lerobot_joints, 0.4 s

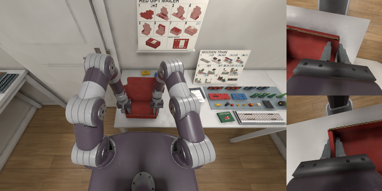R joints -13 65 0 102 10 41 5, 345 -98 24, -46 1 -89, 1 100 0, 14. L joints -7 38 27 106 23 20 -17, 350 122 55, -17 -11 -98, 2 99 -12, 23. Torso joints 750. Base. Head 0 57. Camera 9 1 813, 54 0 -84, 0 -100 0
{"right_j1.pos": -13.0, "right_j2.pos": 65.0, "right_j3.pos": -0.4, "right_j4.pos": 102.0, "right_j5.pos": 9.7, "right_j6.pos": 40.6, "right_j7.pos": 4.7, "right_grip.pos": 15, "left_j1.pos": -7.3, "left_j2.pos": 37.8, "left_j3.pos": 26.8, "left_j4.pos": 106.5, "left_j5.pos": 23.5, "left_j6.pos": 19.6, "left_j7.pos": -17.0, "left_grip.pos": 25, "t1.pos": 750.3, "forward.pos": 0.0, "left.pos": 0.0, "turn_left.pos": 0.0, "pan.pos": 0.0, "tilt.pos": 57.3}

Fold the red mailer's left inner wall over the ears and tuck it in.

{"right_j1.pos": -12.7, "right_j2.pos": 67.7, "right_j3.pos": -0.7, "right_j4.pos": 99.2, "right_j5.pos": 9.5, "right_j6.pos": 43.9, "right_j7.pos": 4.6, "right_grip.pos": 12, "left_j1.pos": -9.4, "left_j2.pos": 53.4, "left_j3.pos": 16.7, "left_j4.pos": 94.7, "left_j5.pos": 5.2, "left_j6.pos": 40.8, "left_j7.pos": 3.1, "left_grip.pos": 18, "t1.pos": 749.1, "forward.pos": 0.1, "left.pos": 0.1, "turn_left.pos": 0.0, "pan.pos": 0.0, "tilt.pos": 57.3}
